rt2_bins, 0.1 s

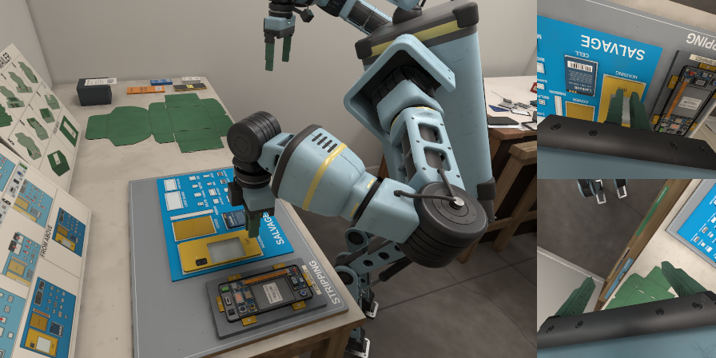R 425 77 271, 0 0 -100, 0 100 0, 110. L 265 546 64, 0 -1 -100, -71 71 -1, 12. Base. Camera 50 990 518, 32 -77 -56, -91 -42 5

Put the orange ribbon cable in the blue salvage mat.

0 128 128 128 128 128 128 0 117 139 127 128 128 128 227 128 128 128
